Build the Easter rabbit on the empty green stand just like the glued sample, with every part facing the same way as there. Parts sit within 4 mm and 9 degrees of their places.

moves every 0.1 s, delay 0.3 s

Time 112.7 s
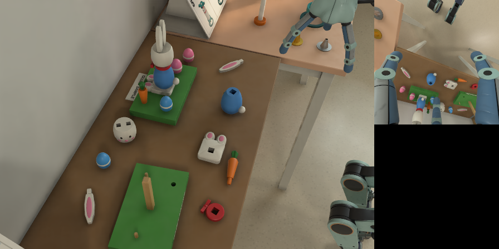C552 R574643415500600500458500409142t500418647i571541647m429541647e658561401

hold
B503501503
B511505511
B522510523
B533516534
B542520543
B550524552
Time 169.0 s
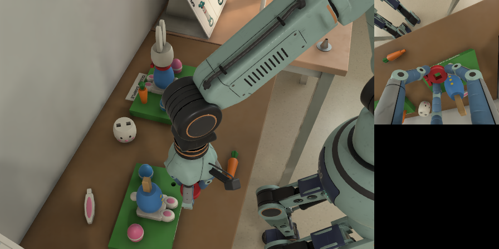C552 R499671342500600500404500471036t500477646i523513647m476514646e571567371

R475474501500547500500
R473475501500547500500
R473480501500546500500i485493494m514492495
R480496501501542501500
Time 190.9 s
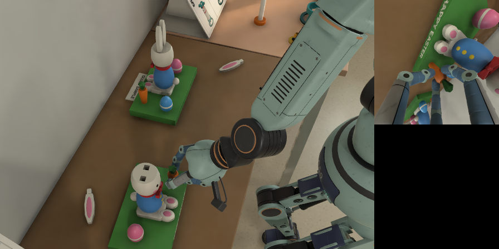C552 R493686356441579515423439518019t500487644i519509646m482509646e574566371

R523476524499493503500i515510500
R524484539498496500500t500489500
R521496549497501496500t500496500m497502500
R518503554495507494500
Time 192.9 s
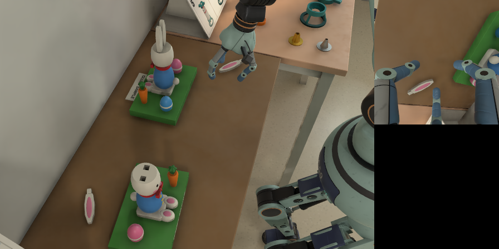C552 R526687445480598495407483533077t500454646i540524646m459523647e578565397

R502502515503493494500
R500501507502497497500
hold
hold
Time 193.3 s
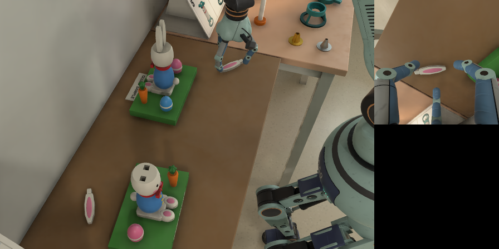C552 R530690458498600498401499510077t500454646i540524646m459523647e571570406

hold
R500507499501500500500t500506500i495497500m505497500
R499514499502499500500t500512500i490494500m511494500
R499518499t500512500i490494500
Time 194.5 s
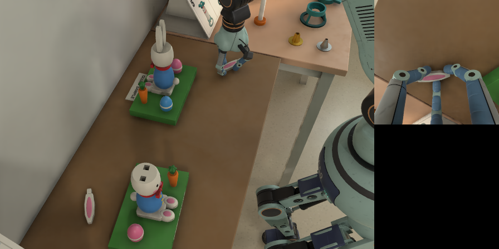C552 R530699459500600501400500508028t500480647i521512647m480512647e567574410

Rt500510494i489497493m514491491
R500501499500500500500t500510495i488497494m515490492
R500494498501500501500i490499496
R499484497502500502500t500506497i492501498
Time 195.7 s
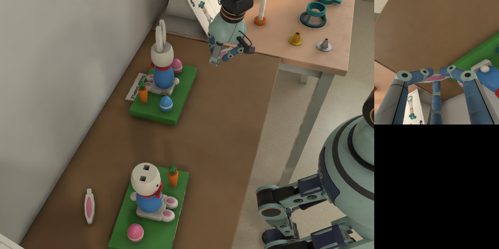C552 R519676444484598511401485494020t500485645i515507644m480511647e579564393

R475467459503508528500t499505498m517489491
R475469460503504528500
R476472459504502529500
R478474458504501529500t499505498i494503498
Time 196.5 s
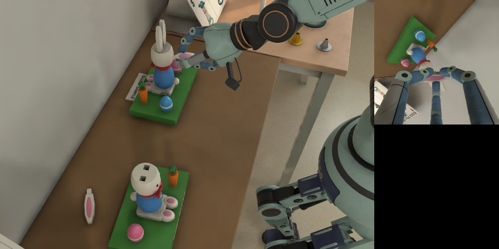C552 R497649411424560526437422498020t500485645i514508644m479511647e610558376

R484486452485500518500
R486489450483501517500
R489494449483502516500
R490497448484502514500
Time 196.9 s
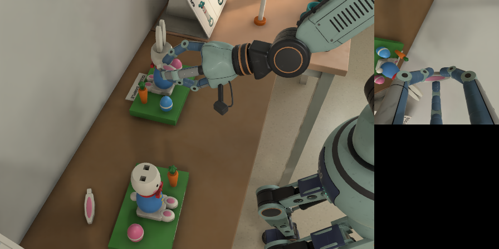C552 R488640390409536520465407510021t500485645i514508644m479511647e610557381

R492500448485502513500
R493501447485503513500
R493503448486503512500
R493505449487504512500
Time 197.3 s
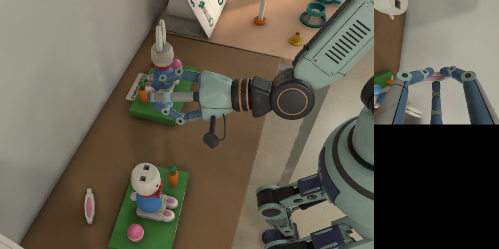C552 R484636368403520516487407534021t500485645i514509644m479511647e599558382

R494509455490505511500
R496512464493505510500
R498513478496504506500
R499512490498503503500
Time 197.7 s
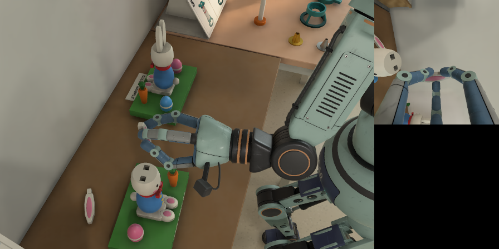C552 R481638346402507520505415553021t500485645i514509644m479511647e582563372

R500507497
hold
R500500500501500500500
hold
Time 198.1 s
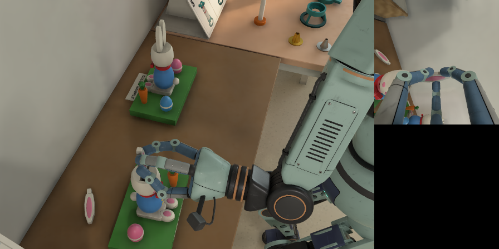C552 R480643338403500525515419557021t500485645i514509644m479511647e571569359

hold
hold
R498501500500501500500
R497503499
R497505499
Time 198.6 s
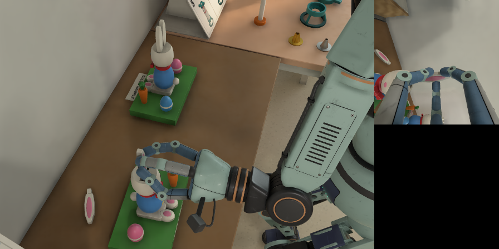C552 R480643337403500525515419557021t500485645i514509644m479511647e571570359

R499506500
R500505500
R500505500
R500506500
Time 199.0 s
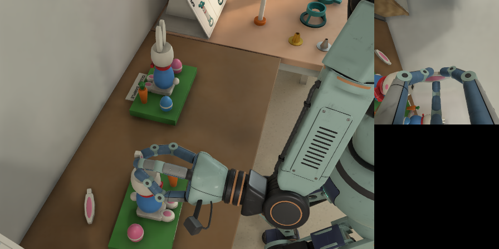C552 R479644337403500526515419556021t500485645i514509644m479511647e569571358

R500506500
R500506500
R500505500
hold
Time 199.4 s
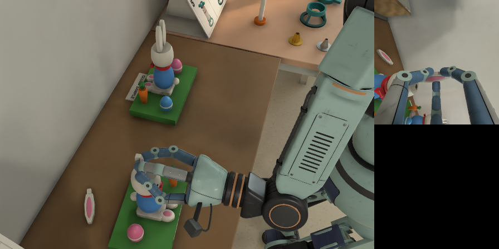C552 R479647337403500526515419556021t500485645i514509644m479511647e568572356

R500501500t499505498i495503499m519490490
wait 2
R501500500t499504498i496501499m514492493
R502500500t500501499i499501499m505497498
R502500500t500499500i501501500m499500500
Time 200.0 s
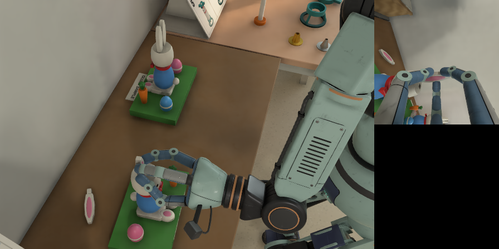C552 R479648337403500526515419556021t500485645i514509645m479512647e566573355

R502500500t500497500i503502500m498501500
R506498499500499500500t500495500i505503500m497502499
R512495497501497498500t500479501i515509502m487508499
R522490497505490493500t500469501i523513502m479513499
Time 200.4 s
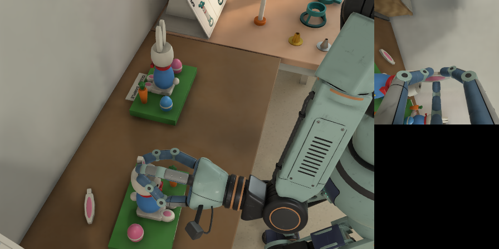C552 R480648337403500526515419556023t500484645i514509644m478512647e567573355

R528488501511485488500t500477501m485509500
R517487519517485486500
R500488537522488486500i505503500m499501500
R487491545525490486500
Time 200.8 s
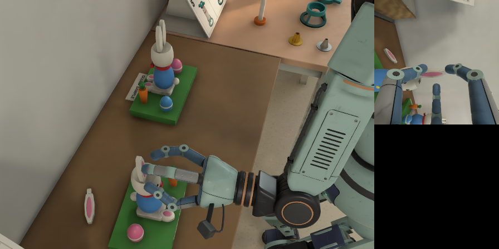C552 R485646336402504519508417555056t500464646i528517646m466519647e572569359

R479494544526491487500i502501500
R472495539527491488500i501500500
R468495532527490489500
R462494521526488489500
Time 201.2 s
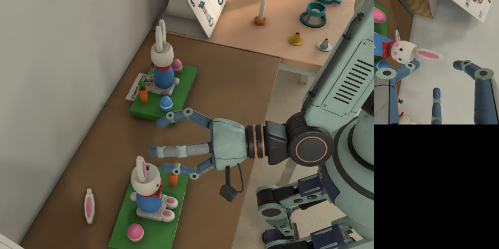C552 R487642348402520505482405526077t500453646i540523647m459524647e590560378

R458494509524486489500
R458495493521482488500
R460496481519480487500
R464497475515478486500
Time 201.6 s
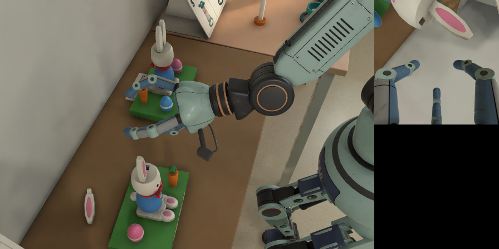C552 R473640362406535501465408482078t500453646i540523646m459524647e593559380

R468500473513475484500
R472508475513474485500
R474516475514473487500
R478523479516473490500
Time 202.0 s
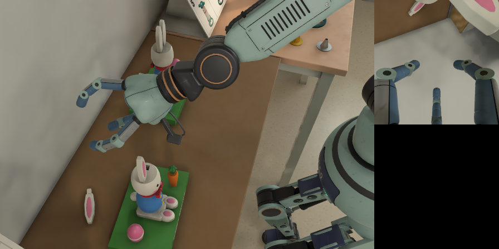C552 R456639356417554487460425447078t500453646i540523646m459524647e583562378

R484528486517473491500
R489531491517472491500
R492533494517473492500
R495533496517473492500
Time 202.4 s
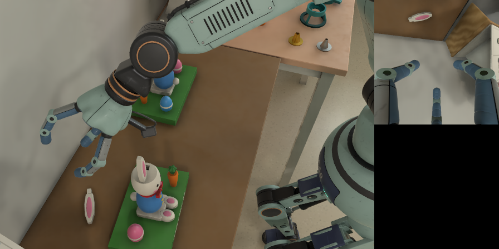C552 R445646346438574473474448419078t500453646i540523646m459524647e565570376

R497533497517473491500
R497534498516473490500
R497535498516473490500
R498536498516472490500
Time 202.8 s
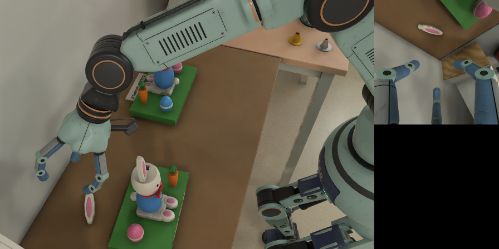C552 R442660343460588473506473404078t500453646i540523646m459524647e550581373

R498536499515472490500
R498533499513476491500
R499530499511479492500
R500523499508485494500
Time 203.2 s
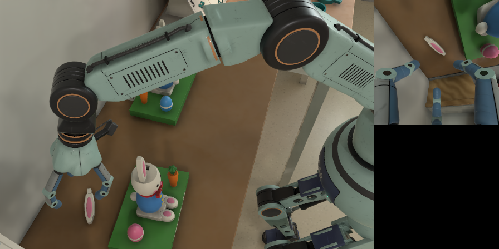C552 R442675342483597484544493410078t500453646i540523646m459524647e536597369

R500515500505491496500
R500507500
hold
hold
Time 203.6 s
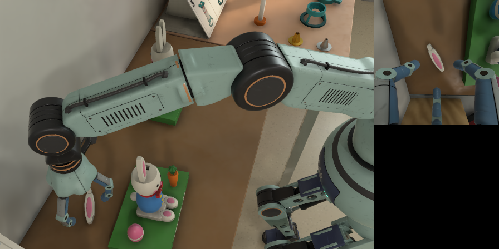C552 R442688343498600498569500427078t500453646i540523646m459524647e527614364

hold
R499507499501500500500t500506500i495497500m505497500
R499514499501499501500t500512500i490494500m510494500
R500517499t500512500i490494500m510494500
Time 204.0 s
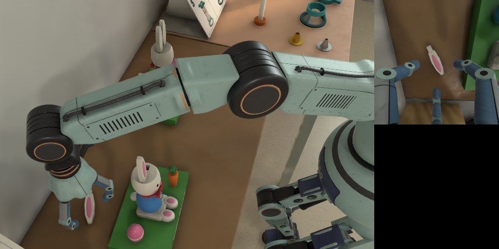C552 R442690343500600500571500430078t500453646i540523646m459524647e526617363

R500517500t500512500i490494500m510494500
R500515500t500512500i489494500m511494500
R500510500t500512500i490494500m511494500
R500504500t500512500i489494500m511494500
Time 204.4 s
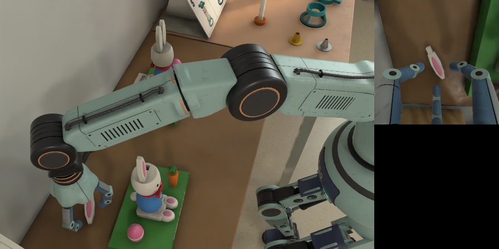C552 R442695342499600501572501430056t500465647i531518647m468518647e526618362

Rt500512500i489494500m511493500
Rt500505500i489494500m511493500
Rt500501498i495497497m503499498
Rt500505496i491494494m507500495
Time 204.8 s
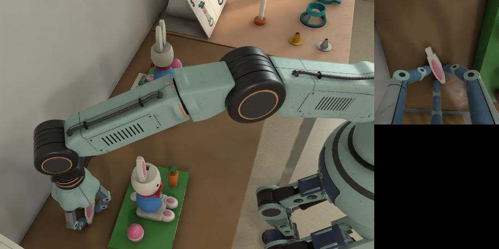C552 R442698342499600500572501430028t500480647i520512647m480512647e525619362

Rt500510495i486491491m511499493
R500501500t500509496i485490492
R500494500500500501500t500507497i486490493
R500485501499502502500t500505497m508501497
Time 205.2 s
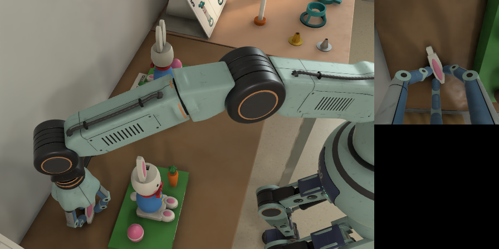C552 R442699342499600501572501430023t500483646i519512647m484508646e525619362

R502476504496507506500
R504470508492513509500m508502497
R507468512490517511500
R509469516489520512500i485490492m508503498
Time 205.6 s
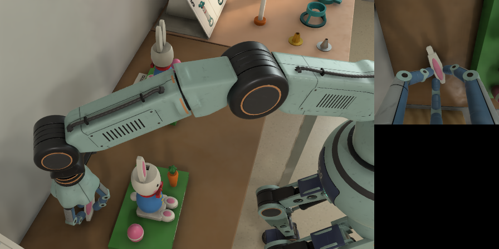C552 R442695342497600499570502428020t500485645i520511647m486506644e526616363

R511467518488523514500
R512466520487525516500
R513465522486526517500
R513466523487525518500
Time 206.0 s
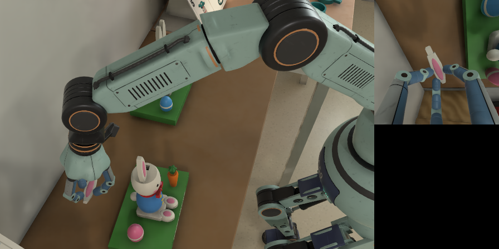C552 R444681348477597488548500412020t500485644i521511647m486507644e537595369

R513465523489524521500
R514465523491523523500t501504498m507503498
R513468520492519525500
R512471517493516527500
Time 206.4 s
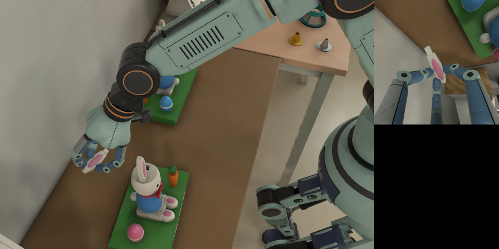C552 R449666357447583484513489401020t500485644i521511647m487508644e556575376

R514471517492515526500t501504499i483490491
R517469517490514524500
R520467512487514523500t501504499m506503499
R522469506485513522500
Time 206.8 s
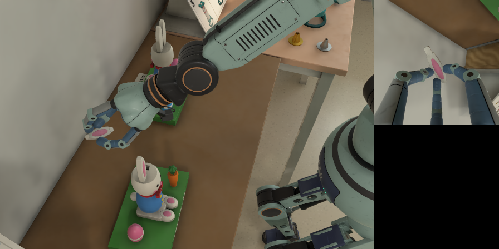C552 R454651365417555494492477403020t500485644i521510647m487508644e574565378

R527473494483511522500
R531479482481508521500
R532489471481506520500
R531498463482504519500t501504498i482491490
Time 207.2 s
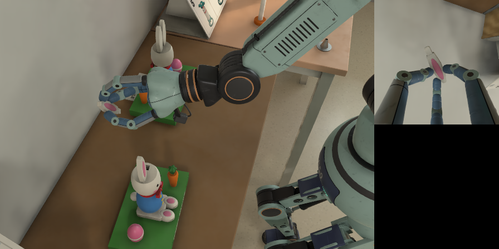C552 R463636370403524503485454413021t500485645i521510647m487509645e585561379

R529507459484502518500
R527514461486501517500
R520523471491502514500
R510528483496503510500
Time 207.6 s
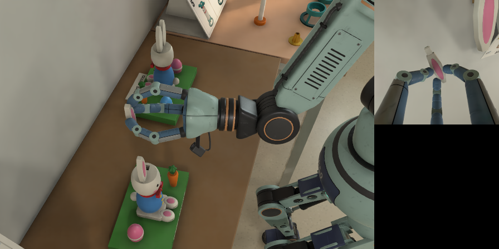C552 R477632357400498508496429430020t500485645i521511646m487509645e585561377

R503524492499503506500
R501517497500503504500
R500509499
hold
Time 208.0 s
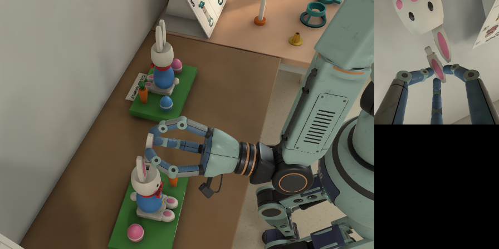C552 R485641347403482513507421439020t500485645i521511646m487509645e569570363

hold
hold
hold
R499501500
R498503500
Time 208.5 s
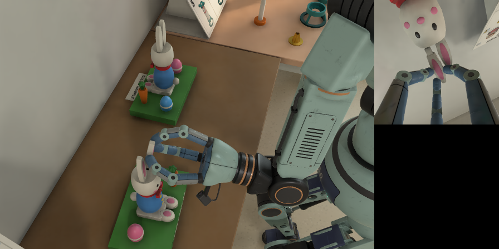C552 R485644347403479515508422438020t500485645i521511646m487509645e563574358

R498504500500499499500
R498504500500499497500
R499504501499500496500
R498504501499500495500
R497504500499500494500
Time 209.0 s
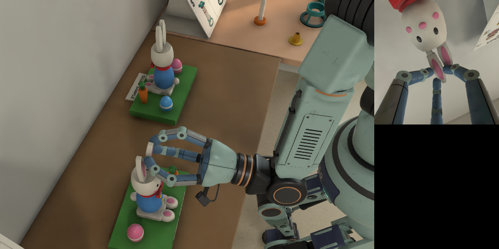C552 R484645347403480514507421438020t500485645i521511646m487509645e562575358

R497505500499500493500
R498505500499500494500
R498503501499500496500
R499502500
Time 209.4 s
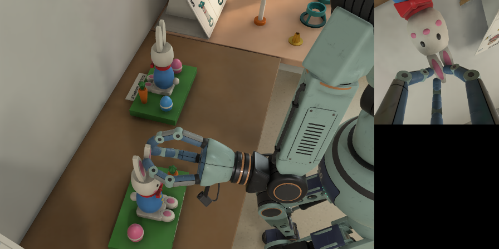C552 R483647347402488514501420440020t500485645i521511646m487509645e564573360

R500500500500500500500
hold
hold
hold
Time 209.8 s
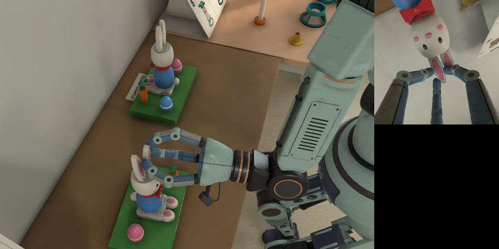C552 R482648347401493515497420440021t500485645i520512646m486509645e566572361

hold
hold
R501500500500500501500t501502499i488492494m505501498
R502501499t500501500i496498499m502500500
Rt500499500i501501500m499501500
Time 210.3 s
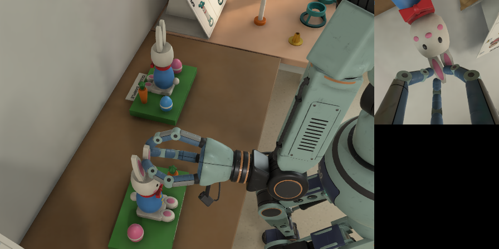C552 R482648347401492515498420440021t500485645i520512646m486509645e566572361

R501500500t500497500i502502500m497502500
R503497500t500493500i504502499m494504500
R507494499t500489501i505503500m492505501
R516489498i503502500
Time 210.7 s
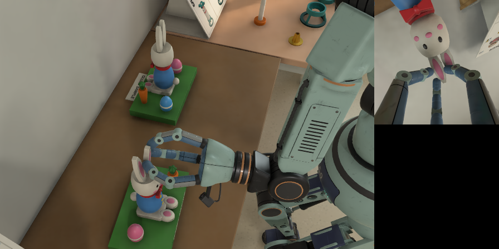C552 R483648347401491515498420440023t500484645i522513647m485509645e565572360

R523485497t500495501i499499500m496502501
R525484497
R523486497m498500500
R516490497m499500500
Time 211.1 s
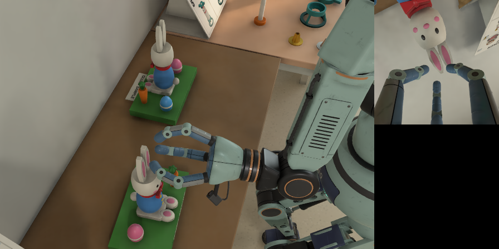C552 R488645346401491514498420440039t500473646i526516646m478513646e569570362

R509494498
R504497499
hold
hold
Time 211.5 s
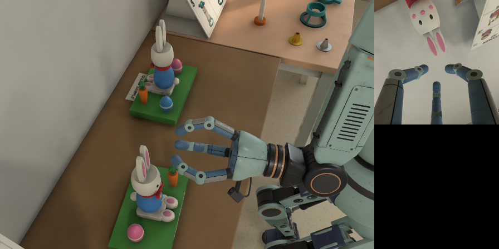C552 R497639345401492514498420440039t500472646i524514646m476514646e577565365

hold
hold
hold
hold
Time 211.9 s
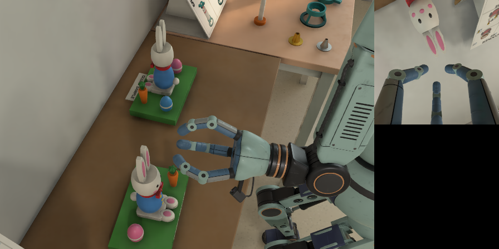C552 R497639345401491515498420440039t500472646i524514646m476514646e578565365

hold
hold
hold
hold
